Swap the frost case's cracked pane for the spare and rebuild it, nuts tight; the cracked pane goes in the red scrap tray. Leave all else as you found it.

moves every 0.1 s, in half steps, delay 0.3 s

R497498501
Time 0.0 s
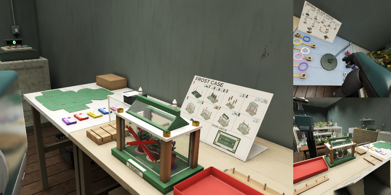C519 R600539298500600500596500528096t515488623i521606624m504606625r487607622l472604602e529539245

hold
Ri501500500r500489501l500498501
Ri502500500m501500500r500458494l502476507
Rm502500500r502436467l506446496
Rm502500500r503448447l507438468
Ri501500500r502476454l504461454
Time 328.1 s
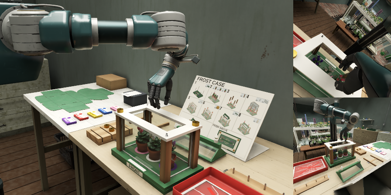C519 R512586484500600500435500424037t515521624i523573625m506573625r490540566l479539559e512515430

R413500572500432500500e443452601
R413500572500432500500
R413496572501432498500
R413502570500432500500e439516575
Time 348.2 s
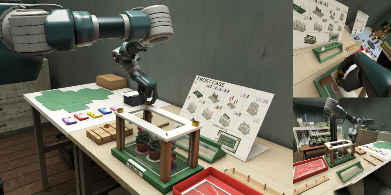C519 R501593510500600501589500454018t515530624i523564626m506563625r490541558l479540553e506511449

R495500496500614500500e479494531
R497498497500614500500m500497499r500501499
R497500497500612500500
R497500495500612500500e510526482
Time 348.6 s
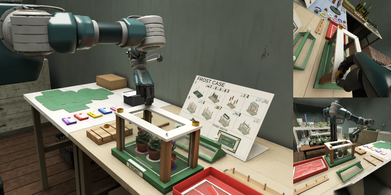C519 R501593510500600500522500402018t515529624i523563625m506561625r490542556l478541551e501518458

R497500495502614501500
R497500495502614501500
R497500495502614501500
R496502494502614501500t503514496i500497499
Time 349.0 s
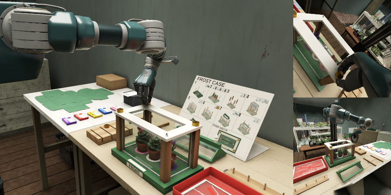C519 R501593510500600500441500419018t514529625i523562625m506561625r490543556l478542551e500521458

R496502494501616498500
R497500497501616498500
R497500497503614499500t506514496
R495500496503606499500t505510498i500498500
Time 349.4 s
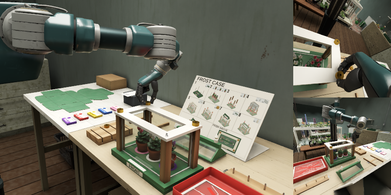C519 R501593510500600500400500492018t512528625i523562625m506562625r490543556l478542551e508524442

R495500496502564501500t501503500i500499500m500498500
R495500496502512501500t499498500i500500499m500500499
R494500498501454498500t500497500i500501499m500500499
R494500498501408498500t500497500i500502500m500501500
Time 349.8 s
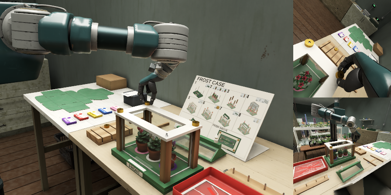C519 R501593510500600499424500565019t512530624i524563625m506564625r490543556l478542551e514522421

R496500499501388498500t500497500i500503500m500502500
R497498501500384500500t501496500i500504501m500505500r500499501l500499501
R496498499500384500500t502497500i500504500r500497503l501498503
R496498499499386497500t503498500m500503500r500498506l501498505
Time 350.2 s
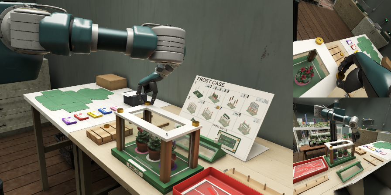C519 R501593510500600500404500529023t512527624i524564625m506565625r490543556l478542551e512524426

R496498499499386497500t502500500i500502500r500499504l500499503
R498498499499384497500r500500503l500500502
R499498497499384496500t501500500r500500502l500500502
R499498497499386496500e481470538
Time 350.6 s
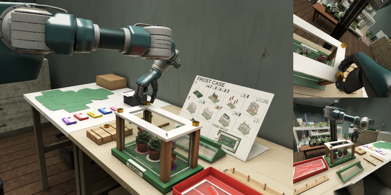C519 R500593510499600501416500446031t514523624i524569625m506570625r490540560l479539555e506525448

R498498499499386497500t501500500r500500502
R500498500499386497500r500500502l500500502
R497498501499386497500r500500502
R497498501499386497500r500500502
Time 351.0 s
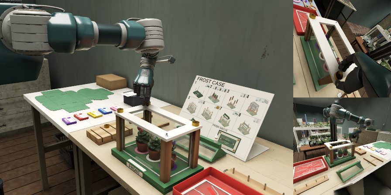C519 R500593510499600500486500401031t515523624i524569625m506570625r490540563l478539557e500520458

R497498501500386500500r500500502l501500501
R498498499500386500500
R498498499501388498500
R497500501499388497500
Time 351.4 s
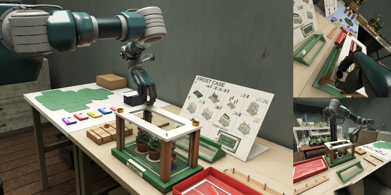C519 R501593510500600500566500425031t515523624i524569625m506570625r490540565l478539559e501512457

R497500501498386499500e523460436
R497500501500386500500t500503500i500498500m500498500
R496500499500388500500t500504500i499499500r500500499e530494405
R498502499500396500500t500502500i500499500r499500500e529514402
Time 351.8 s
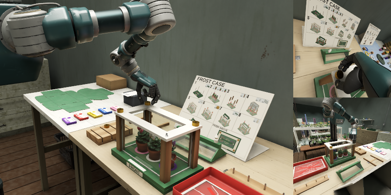C519 R501593510500600500600500502031t515523624i524569625m506570625r490540566l479539559e506504447

R500500500501436498500t500505500i500496500m500495500r499500500
Rr500500501e506510475
Rt500504500i500496500m500495500
Rt500501500i500501500m500501500
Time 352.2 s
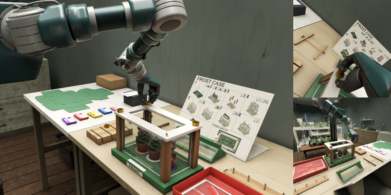C519 R501593509500600500569500572027t515526624i524568625m506568625r490540566l479539559e511501428

Rt501504499i500499500m500498499r500500499
Rt501509497i499497499m500496498r500500497l500500498
Rt501512497i499494499m500494498
R497498501500500500500t501511497m500494498r500500497l501500497
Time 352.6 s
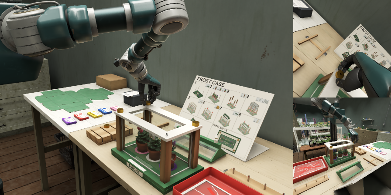C519 R501593510500600500567500574022t515529625i524565625m506565626r490540567l479539559e512502425

R497498501500526500500m500493498r500500497
R497498501502572501500t501509498m500494499r500500497l501501498
R497500501502602501500t501507498i499497499m499495498r500500497l500500498
R496500501500612500500t501508498r500500497l500500498
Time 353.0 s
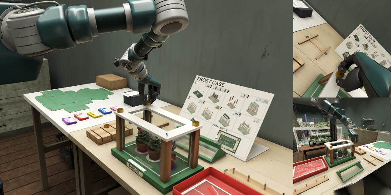C519 R501593510500600500569500573019t515530624i524564625m507564625r490540563l479539557e512502425

R496500501500616500500t501510497l500500498
R496500499499616502500t501511497i500496499m500495498r500501497l500501498e470532578
R494500498499614502500t502512497m500494498l500501498
R494500498498614499500l500501498
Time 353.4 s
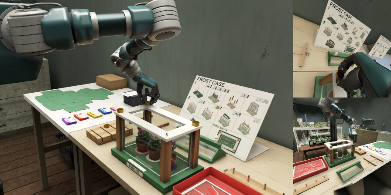C519 R501593510500600501600500506019t515530624i523564625m506564625r490540560l479540554e509507439

R494500498500614500500t501511497i499495499r500501499e471520554
R495500496500614500500l500501499
R497500497499614502500e479514531
R497500497499614502500r499501499
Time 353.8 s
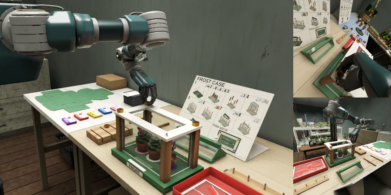C519 R500593510500600500577500436019t516531624i524564625m506564625r490541557l478541552e503515453

R494500498502614501500
R495500496502614501500
R497500497502614501500
R497500497500612500500m500498499r500501499
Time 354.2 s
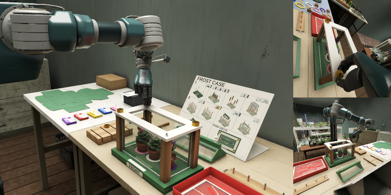C519 R501593511500600500490500400018t516530624i524564625m506563625r490542557l478542551e499518460

R497500497502614501500
R495502496502614501500
R497500497502614501500
R497500497503614499500
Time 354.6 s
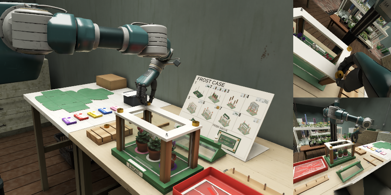C519 R501593511500600499419500442018t514529624i524562625m506562625r490542556l478542551e503524454

R497500497503616499500t505514497i499498499m500497499
R497502497503616499500
R494500498502588501500t503506498i500498499m500498499
R494500498502540501500t500499500i500499500m500499500
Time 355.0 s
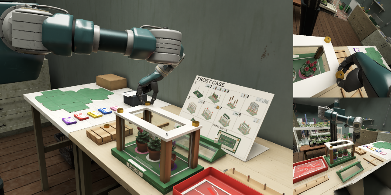C519 R501593510500600499403500524018t512530624i524562625m506563625r490543556l478542551e511526434

R494500500501482498500t500498500i500499500m500499500
R496498499501426498500t500497500i500501500m500501500
R496498499501394498500t500497500i500502500m500501499
R496498501500386500500t500497500i500503500m500502499
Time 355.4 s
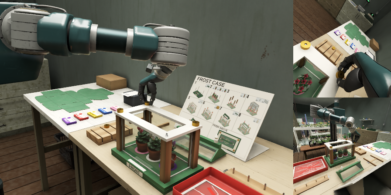C519 R501593510499600499426500567020t512530624i524563625m506564625r490543556l478542551e514524418

R496498501500386500500t501496500i500505500m500504500r500499504l500499503
R496498501501384498500t502497500
R496496499501384498500i500503500r500498507l501498506
R498496499499384497500i500502500
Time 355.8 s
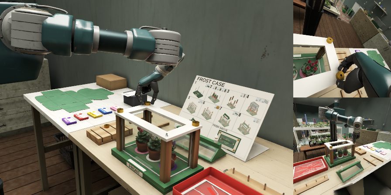C519 R501593510499600500400499497025t512526624i524565625m506566624r490543556l478542551e510526435

R498498499499384497500t501500500m501501500r500500504l500500503
R498498499499384497500r500500502l500500502e475472544
R500498500499384496500r500500502l500500502
R500498500499386497500l501499502
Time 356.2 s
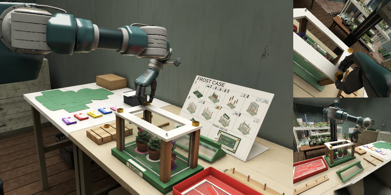C519 R500593510499600500437500422031t514523624i524569625m506569625r490541563l479539557e502525454

R498498499499386497500r500500502
R497498501501386498500
R497498501500388500500
R498498499498388499500
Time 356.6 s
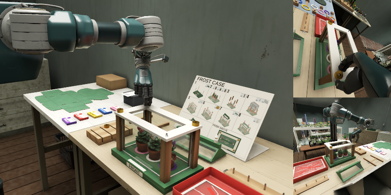C519 R501593510500600500519500402032t515523624i524570625m507570625r490541565l479539559e500518459

R498498499499386497500
R496498501500386500500
R496500501500388500500
R498500499499388497500e523464430
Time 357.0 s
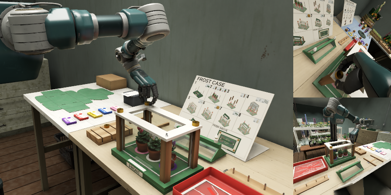C519 R501593510500600500587500450032t515523624i524570625m507570625r490541566l479539560e503510454

R498500499499388497500t500501500
R497500501500386500500t501505500i499498500m500498500r500500499l500500499e525492405
R497500501500412500500t500502500i500499500r500499500l500501500e521510418
R500498500502460501500t500504500i500496500m500496500l500500501
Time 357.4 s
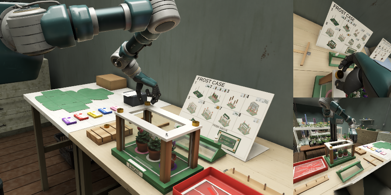C519 R501593510501600500594500533032t515523624i524570625m507570625r490541566l479539560e508502441

Rt500504500i500496500m500496500l500500501
Ri500496500m500496500
Rt500504500i500496500m500498500
Rt500499500i500496500m500501500
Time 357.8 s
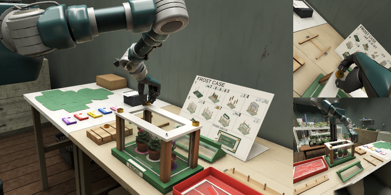C519 R500593510500600500566500575025t515527624i524567625m507567625r490540566l479539560e512501426

Ri500495500
Rt500504499i500499499m500497499l501500499
Rt501509498i499497499m499495499r500500497l501500497
Rt500506499i499499499m500496499
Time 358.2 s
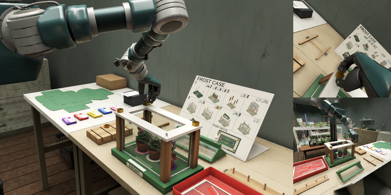C519 R500593510500600501567500574022t515528624i524564626m507566625r490540566l478539560e512501425

R496500501t501506499i499497499r500500497
R496500501m500496499r500500497l500500497
Rt501507498i499496499r500500497
Rr500500497
R496500499500508500500r500500497l501501498
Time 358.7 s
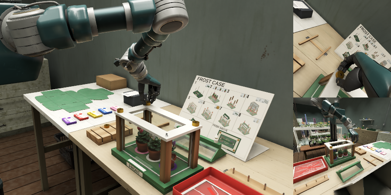C519 R500593510500600500567500574019t515530624i524564625m507565625r490540563l479539557e512501426

R496500501500548500500
R496500501500590500500r500501498l501501498
R496500501500610500500m500495498r500501498l500501498
R496500499500616500500t501508498i500495499
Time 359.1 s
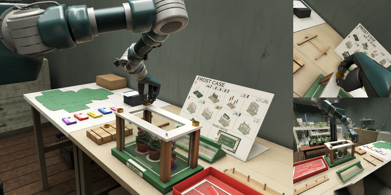C519 R500593510500600501572500569019t515531624i523564625m506565625r490539560l479540554e512501426

R496500499500616500500t501509498m500494498r500501499e470530583
R494500498499614502500t501510497i499494498r499501499l500501499
R494500498499614502500
R495500496497614501500r500501499
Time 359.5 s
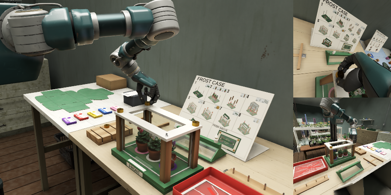C519 R500593510500600501600500495018t515531624i524564625m506565625r490540557l479541552e508508442

R495500496497614501500r500502499e474528546
R495500496500614500500e475514536
R493498496500614500500e482512530
R493500496501614503500t498510497e491518514
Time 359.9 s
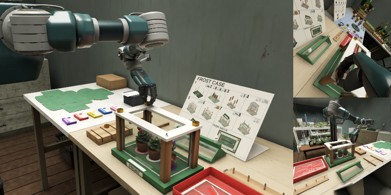C519 R501593510500600500562500421018t516531624i524564625m506564625r490541556l478542551e503515455

R494498498502614501500
R495500496502616501500
R495500496502616501500t499512497i499496499m500499499
R497500497502614501500t502512497
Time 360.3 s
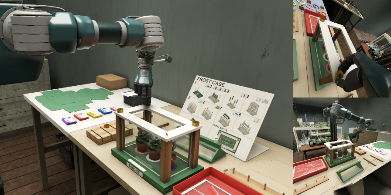C519 R501593510500600500481500402018t516529624i524563625m506562624r490543556l478542551e499518460

R497500495501614503500t503513497
R497500495502616501500i500498500
R496500494502616501500t505513497
R495500496502614501500t506513497m500499500
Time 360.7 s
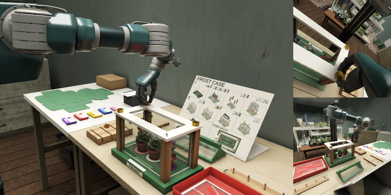C519 R500593510500600500413500451018t512528624i523562624m506561624r490543556l478542551e504523452

R495500496502614501500t507513497
R495500496502608501500t505510498
R493500496502566501500t502503500i500499500m500499500
R492500497502514501500t500499500i500499500m500499499
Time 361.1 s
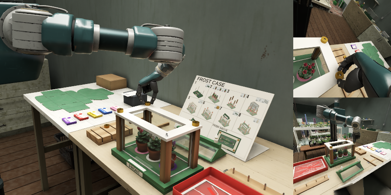C519 R501593510500600499406500534018t511529624i524562625m506562624r490543556l478542551e512524431

R494500498501454498500t501498500i500501500m500500499
R496498499501408498500t501498500i500502500m500501499
R498498499501388498500t501498500i500503500m500502500
R497498501500386500500t500496500i500504500m500504500
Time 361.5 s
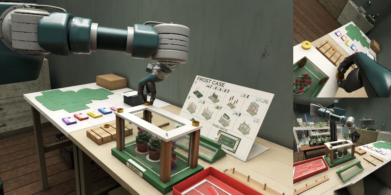C519 R500593510499600500422500563020t509528624i524562625m506564625r490543556l478542551e514522419

R496498501498384499500m500503500
R496498501499384497500t500497499
R498498499499386497500t501500500i500502500r500499502l500499501
R501498498499386497500i500502500
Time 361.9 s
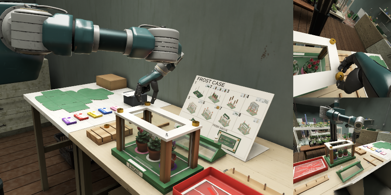C519 R500593510499600500401499486028t511524624i524566625m506567624r490543556l478542551e510525437

R501498498499384497500t502501501m500501501l501498502
R500498500499384497500t503501500m500502501r500500502l501498503
R499498502501386498500i500501500r500499506l500499505
R498498499501386498500e499458504
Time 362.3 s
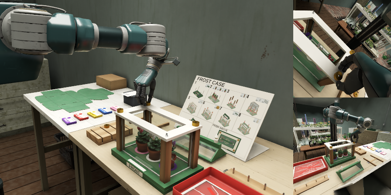C519 R500593510499600500446500416030t511523624i524568625m506567624r490542558l478541552e502523455

R498498499501386498500t501500500i500501500r500500504
R498498499499386497500r500500502l501500502
R497500501499386497500r500500502
R497498501501388498500l500500502
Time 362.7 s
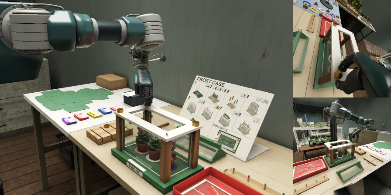C519 R500593510499600500529500404031t514524624i524569625m506569625r490541563l478539557e500517459

R497498501500388500500
R498498499498386499500r500499501l500500501
R498500499499386497500
R497500501501388498500t501502500i500498500m500498500
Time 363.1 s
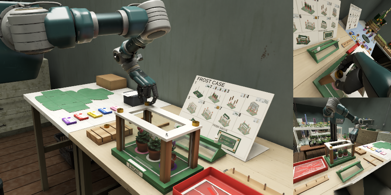C519 R500593510500600500592500460031t514524624i524570625m506569625r490541565l478539559e503508453

R497500501500388500500t501503500i500499500m500499500
R498500499498394499500t501507499i499497499m500497499r500500498l500500498e525504405
R498500499500436500500t500503500i500496500m500496500r500501500l501500500
R499500502502480501500t500503500
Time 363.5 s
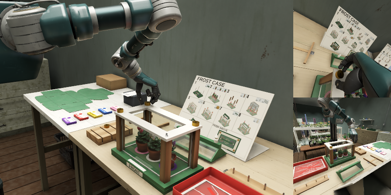C519 R500593510500600500590500543029t515524624i524569625m506568625r490540566l479539559e509501438

Rt500502501i500502501m500501501r500500501l500500501
Ri500503500
Rt500504500
Rt500502499i500496499m500497499
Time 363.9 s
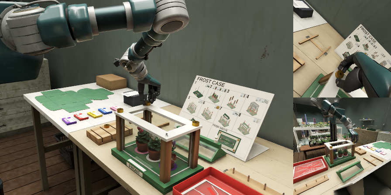C519 R500593510500600500566500575022t515529624i524566625m506565625r490541566l479539559e512501426

Rt500506498i499493499m500495499r500500498l501500498
Rt500507497i499493499m500494498r500500497
R500498500t500503499i500498500m500497499l501500497
R500498500t500505499r500500497
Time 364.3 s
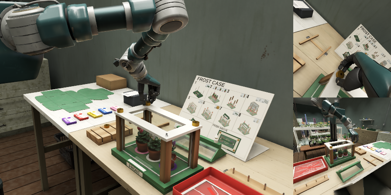C519 R500593510500600500567500575021t516530624i524567625m506567625r490540566l478539559e512501426

Rt500506498i500498499r500500497l500500498
Rt499507498m500497499l500500498
Rt499508498i500497499r500500497l500500498
Rt499509498m500496499l501501498
R498498499500524500500t500516495i499494498m499493497r500501497l500501498
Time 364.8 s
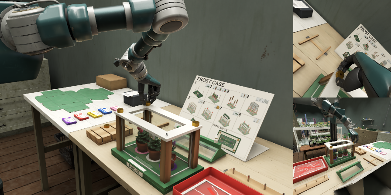C519 R500593510500600500567500574020t516530624i524564625m506565625r490540562l479539556e512501426

R499498502500566500500t501522492i498491497m499490496l500501498
R499498502500596500500e484520575
R500498500500608500500t501520493i499492498m500491497r499501498l500501498
R498498499500608500500t501522492i499491497m500490496
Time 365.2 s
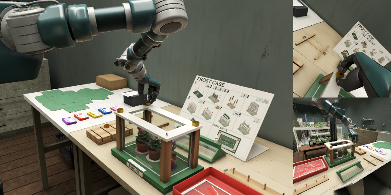C519 R500593510499600500576500565018t516532624i524564624m506565625r491540558l479540553e512502427

R499498497500608500500i499491498
R497498497498608499500r500502499
R497498497498608499500
R497498495500606500500
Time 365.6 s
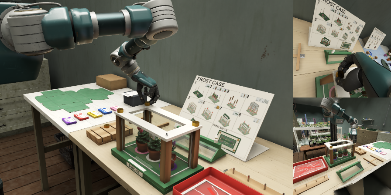C519 R500593510499600501600501491017t515532624i524562624m506564625r490541556l478541551e508507443

R496498494499606502500e477524537
R496498494499606502500e477514537
R496498494500606500500
R494498494500606500500e489514513
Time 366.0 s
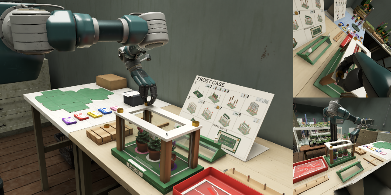C519 R501593511500600500570500428017t515531624i524562625m506564625r490543556l478541551e503515455

R494498494501606503500e497510503
R493498496502594501500
R493498496500570500500
R493498496500552500500
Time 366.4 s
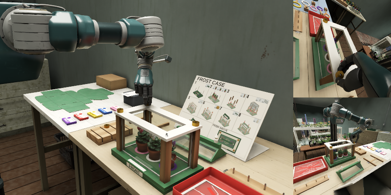C519 R501593510500600500496500400017t516531624i524562625m506563624r490543556l478541551e499518460

R492498497502546501500m499492497
R492498497502544501500
R492498497502544501500
R492498497502546501500
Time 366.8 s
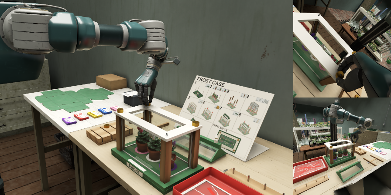C519 R501593510500600499439500420017t515530624i524561625m506563624r490543556l478541551e501521457

R492498497502546501500t503524491m500492497
R492498497502546501500
R492498497502546501500
R492498499500544500500
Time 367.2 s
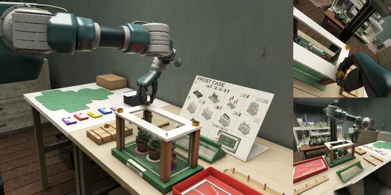C519 R501593510500600500416500446017t515530624i524561625m506563625r490543556l478541551e504523452

R492498499500544500500
R492498499503546499500
R494498500503546499500
R494498500502546501500
